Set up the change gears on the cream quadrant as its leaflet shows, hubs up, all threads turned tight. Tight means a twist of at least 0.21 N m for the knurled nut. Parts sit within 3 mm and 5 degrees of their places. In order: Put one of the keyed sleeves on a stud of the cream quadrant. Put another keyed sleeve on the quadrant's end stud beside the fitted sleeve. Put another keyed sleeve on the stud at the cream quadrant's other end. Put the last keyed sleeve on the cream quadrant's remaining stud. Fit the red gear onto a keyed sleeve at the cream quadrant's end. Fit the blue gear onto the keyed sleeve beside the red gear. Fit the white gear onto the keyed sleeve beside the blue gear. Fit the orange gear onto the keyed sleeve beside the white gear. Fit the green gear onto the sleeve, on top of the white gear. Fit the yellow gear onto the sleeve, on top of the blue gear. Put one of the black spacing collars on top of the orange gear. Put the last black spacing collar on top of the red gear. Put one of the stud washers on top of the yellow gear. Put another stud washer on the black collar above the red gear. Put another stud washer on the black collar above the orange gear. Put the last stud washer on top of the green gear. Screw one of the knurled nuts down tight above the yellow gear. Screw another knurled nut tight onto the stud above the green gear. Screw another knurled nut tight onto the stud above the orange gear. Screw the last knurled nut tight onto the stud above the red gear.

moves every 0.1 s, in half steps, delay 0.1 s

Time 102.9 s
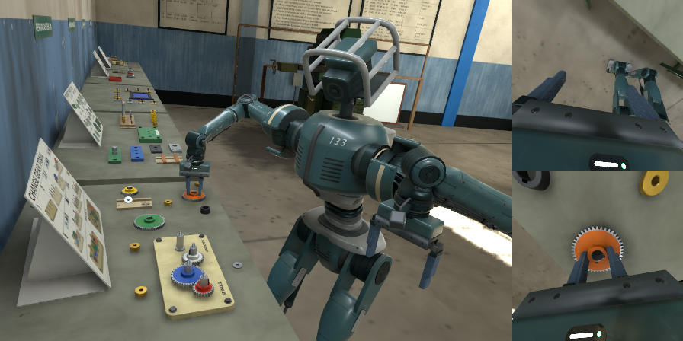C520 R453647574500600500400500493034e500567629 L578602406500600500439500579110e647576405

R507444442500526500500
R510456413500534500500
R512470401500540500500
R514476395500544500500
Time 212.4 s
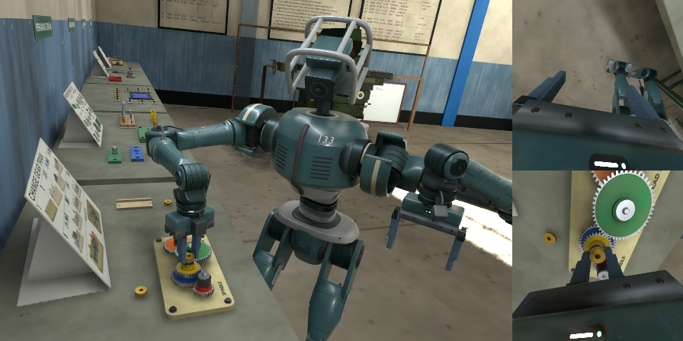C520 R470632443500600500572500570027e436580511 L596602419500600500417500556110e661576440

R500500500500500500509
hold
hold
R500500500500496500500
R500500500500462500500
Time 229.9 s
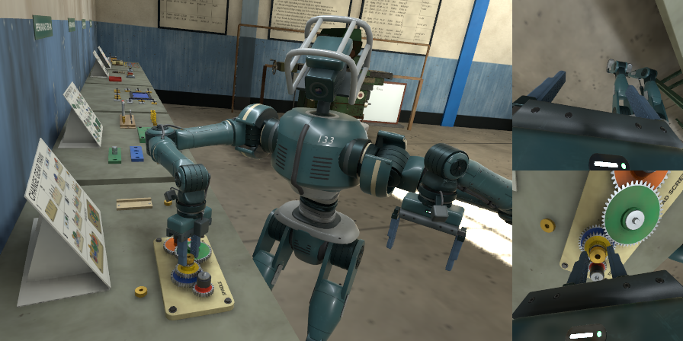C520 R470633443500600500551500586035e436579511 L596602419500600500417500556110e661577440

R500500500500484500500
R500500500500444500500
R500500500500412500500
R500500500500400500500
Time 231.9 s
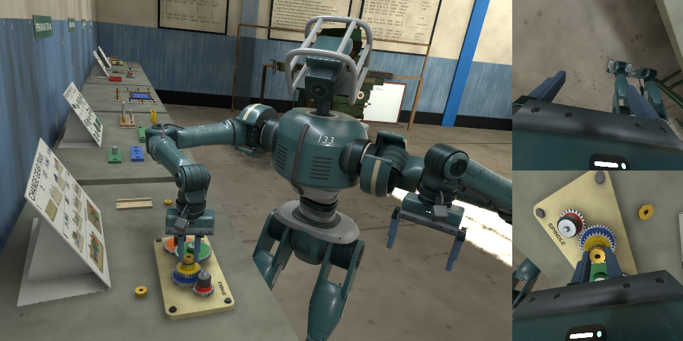C520 R470633443500600500400500501025e436577511 L596602419500600500417500556110e661577440

R500500500500592500500
R500500500500592500500
R500500500500590500500
R500500500500586500500
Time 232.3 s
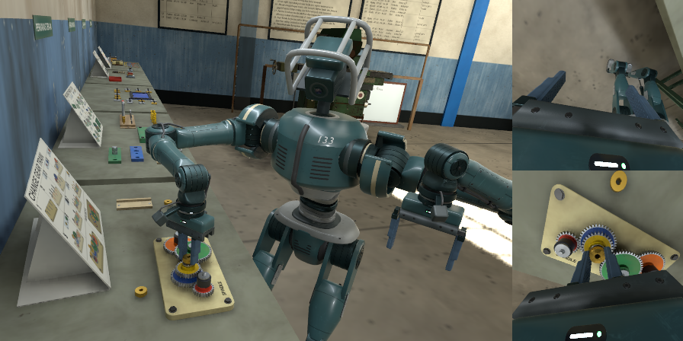C520 R470633443500600500424500565025e436578511 L596602419500600500417500556110e661577440

R500500500500578500500
R500500500498566500500
R500500500498550500500
R500500500500524500500
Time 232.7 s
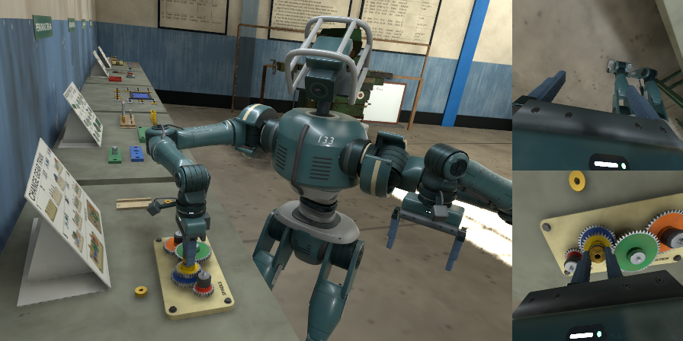C520 R470633443500600500470500595025e436579511 L596602419500600500417500556110e661577440

R500500500500506500500
hold
hold
R500500500500518500500
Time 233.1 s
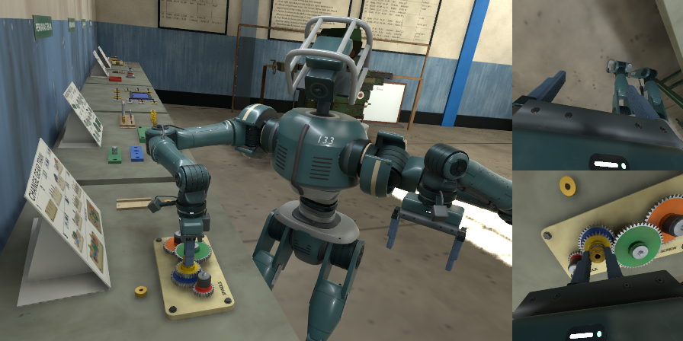C520 R470633443500600500476500597025e436579511 L596602419500600500417500556110e661577440

R500500500500534500500
R500500500500538500500
R500500500500536500500
R500500500500524500500
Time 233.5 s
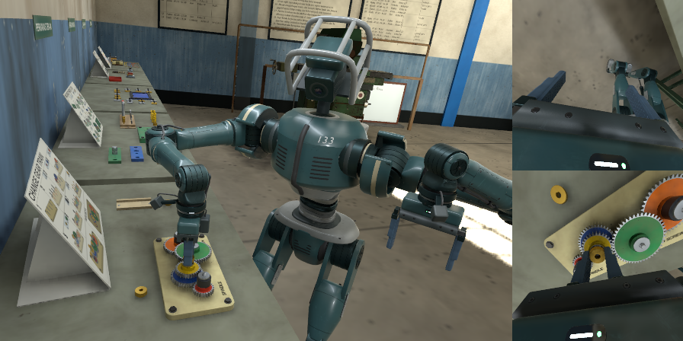C520 R470633443500600500502500600025e436579511 L596602419500600500417500556110e661577440

hold
hold
R500500500500514500500
R500500500500524500500
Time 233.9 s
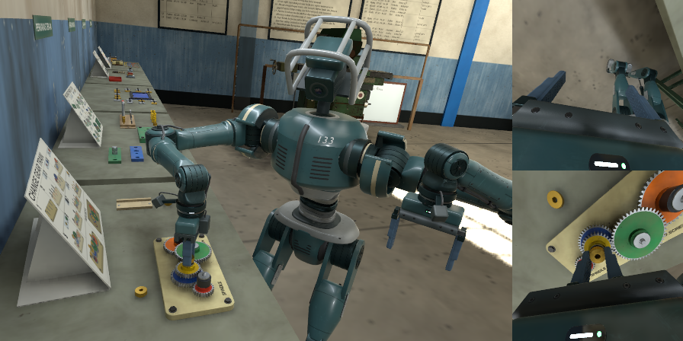C520 R470633443500600500509500600025e436579511 L596602419500600500417500556110e661577440

R498500500500518500500
hold
hold
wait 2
R500500500500502500513
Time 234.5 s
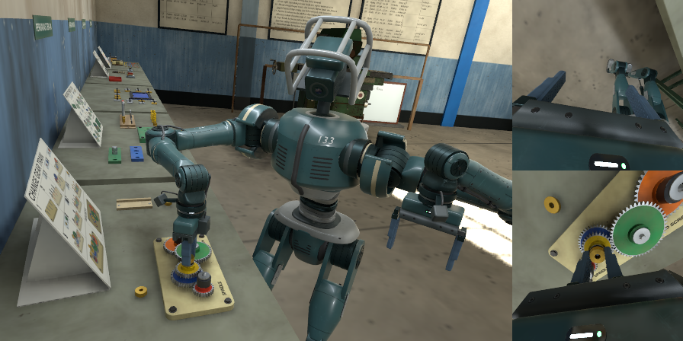C520 R470633443500600500516500599025e436579511 L596602419500600500417500556110e661577440

hold
hold
hold
R500488500500498500508
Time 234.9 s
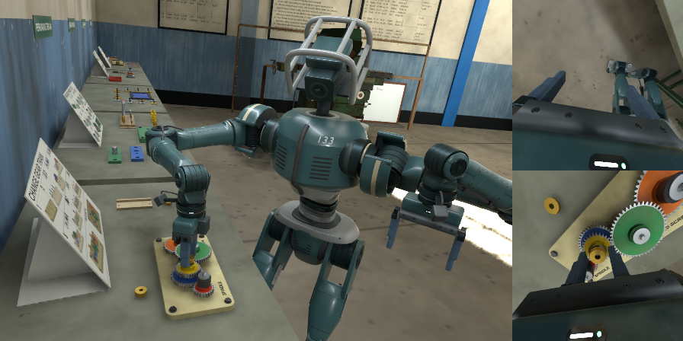C520 R470633443500600500516500599038e436579511 L596602419500600500417500556110e661577440

R500466500500494500500
R491454520500484502500
R476456552499468504500
R464470579499456506500
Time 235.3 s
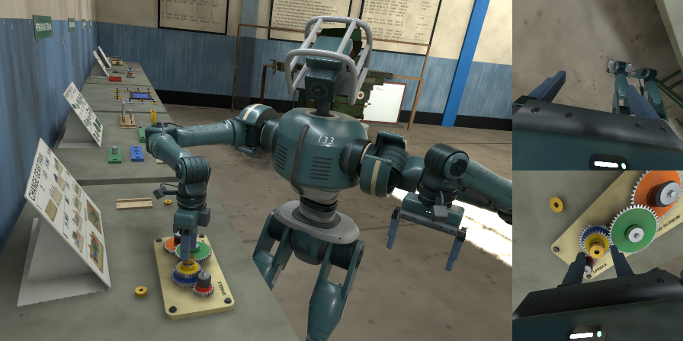C520 R469626446499600500507500600046e433575516 L596602419500600500417500556110e661577440

R458486594501448506500
R455496598501444506500
R455500598499440506500e475490611
R455500600497438509500
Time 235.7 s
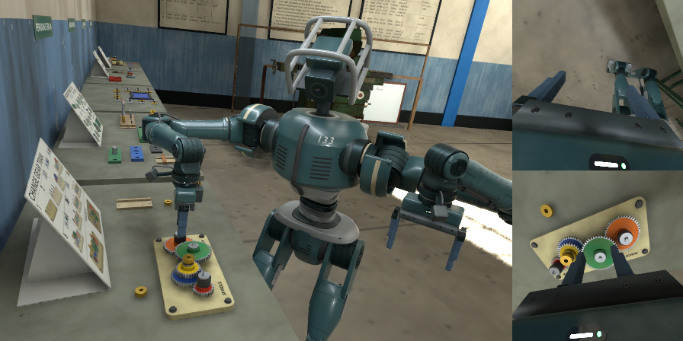C520 R459623467494600497467501594046e427574539 L596602419500600500417500556110e661577440

R455500600497436509500
R460500602497434507500
R464500603495432505500
R474500603495430505500
